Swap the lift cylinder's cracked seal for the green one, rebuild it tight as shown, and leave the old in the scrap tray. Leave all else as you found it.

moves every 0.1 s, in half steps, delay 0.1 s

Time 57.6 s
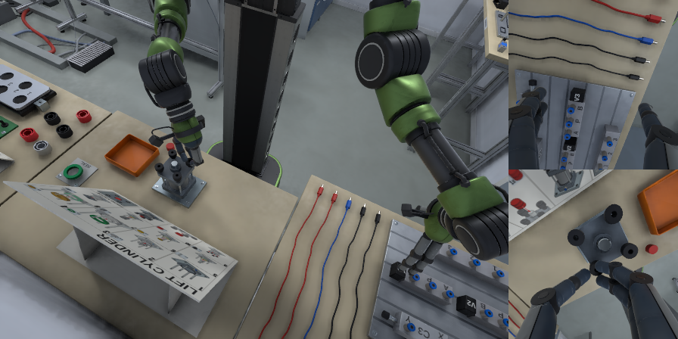C555 R473647358499600501431499573006t500487646i512511646m488510646e451590456 L609646309500600500535500594126t500575645i512426647m488426647e573570371

R500516502500348496500m500503502
R500514502500346496500m500504503
R500512500500348496500i500503503
R504502500502400496500m500505504
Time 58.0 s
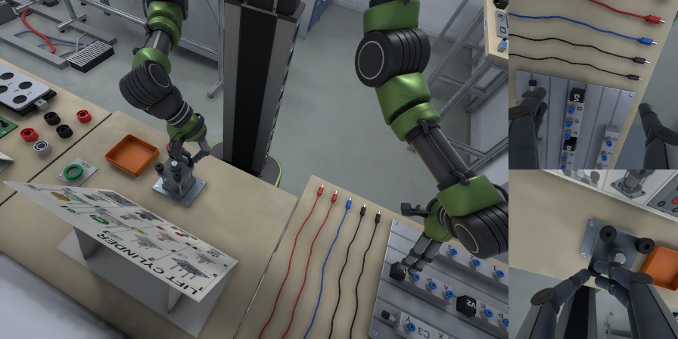C555 R472647359498600500400498495004t500487646i512509645m488509645e451588444 L609646309500600500535500594126t500575645i512426647m488426647e574570371

R508486496502496496500i500505504m500507504
R508480496500580498500
R504482498500630498500i500504502m500506502
R502486504498644498500i500500499m500500499
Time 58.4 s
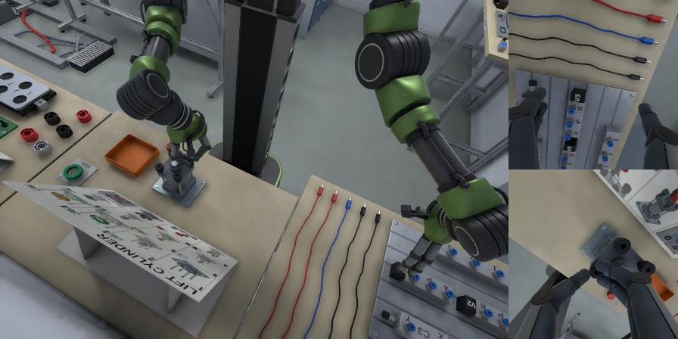C555 R473646358499600500403499474008t500487646i512513648m488513648e451588440 L609646308500600501535500594126t500575645i512426647m488426647e574570371

R500492506498648498500i500498499m500497499
R498498504498646498500i500498499m500497499
R498506500496640498500i500499499m500498499
R498510496496622500500
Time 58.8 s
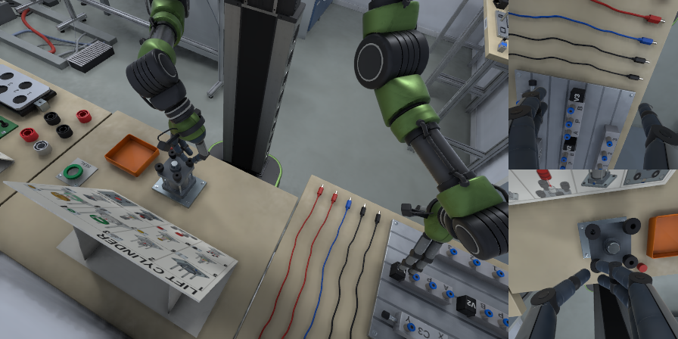C555 R473645358499600502418498557008t500487646i512512647m488512647e451590453 L609646309500600500535500594126t500575645i512426647m488426647e573571371

R500506496496580500500
R502502498496538500500
hold
hold
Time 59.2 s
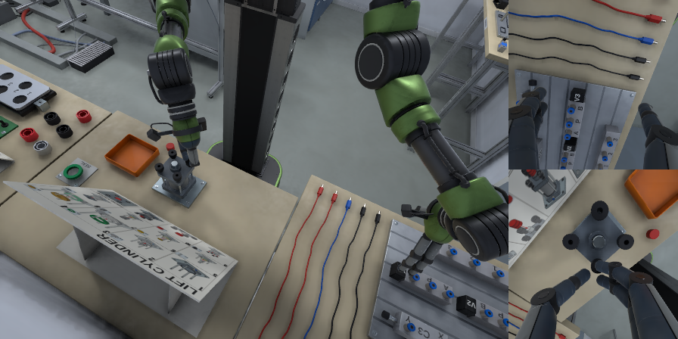C555 R473646357500600501460500591007t500487646i512511646m488511647e451590459 L609646308500600500535500594126t500575645i512426647m488426647e574570371

R498498504
hold
hold
R500508502500458500500
